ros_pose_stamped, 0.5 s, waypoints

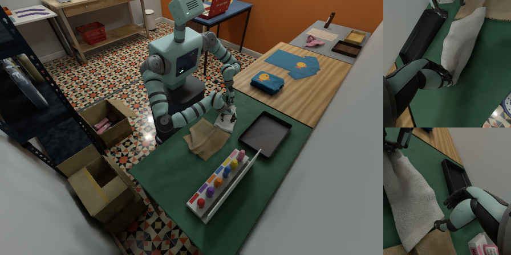R 469 -35 73, 0 -1 -100, 73 69 -1, 40, tips 13 13 104, 18 66 105, 3 66 105. L 353 134 55, -24 5 -97, -95 20 24, 0, tips 14 -46 103, 19 -59 105, 3 -54 104. Base. Camera 777 -708 848, -42 48 -77, 74 67 1
right_pose: {position: {x: 0.4689, y: -0.0351, z: 0.0733}, orientation: {x: 0.395, y: 0.919, z: -0.004, w: 0.002}}
right_gripper: {position: 0.0401}
right_thumb: {thumb_x: 0.0126, thumb_y: 0.0131, thumb_z: 0.1042}
right_index: {index_x: 0.0179, index_y: 0.0657, index_z: 0.1053}
right_middle: {middle_x: 0.0034, middle_y: 0.0658, middle_z: 0.1055}
left_pose: {position: {x: 0.3529, y: 0.1338, z: 0.0549}, orientation: {x: 0.625, y: -0.771, z: -0.097, w: 0.075}}
left_gripper: {position: 0.0000}
left_thumb: {thumb_x: 0.0143, thumb_y: -0.0458, thumb_z: 0.1027}
left_index: {index_x: 0.0191, index_y: -0.0585, index_z: 0.1052}
left_middle: {middle_x: 0.0033, middle_y: -0.0544, middle_z: 0.1036}
base: {forward: 0.0000, left: 0.0000, turn_left: 0.000}

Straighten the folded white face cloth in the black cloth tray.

right_pose: {position: {x: 0.4190, y: -0.0459, z: 0.0643}, orientation: {x: 0.579, y: 0.815, z: 0.000, w: 0.001}}
right_gripper: {position: 0.0403}
right_thumb: {thumb_x: 0.0128, thumb_y: 0.0127, thumb_z: 0.1041}
right_index: {index_x: 0.0179, index_y: 0.0660, index_z: 0.1054}
right_middle: {middle_x: 0.0033, middle_y: 0.0658, middle_z: 0.1057}
left_pose: {position: {x: 0.3532, y: 0.1335, z: 0.0552}, orientation: {x: 0.625, y: -0.771, z: -0.097, w: 0.075}}
left_thumb: {thumb_x: 0.0163, thumb_y: -0.0671, thumb_z: 0.0908}
left_index: {index_x: 0.0171, index_y: -0.0413, index_z: 0.0997}
left_middle: {middle_x: 0.0033, middle_y: -0.0518, middle_z: 0.1020}
base: {forward: -0.0001, left: 0.0001, turn_left: 0.000}
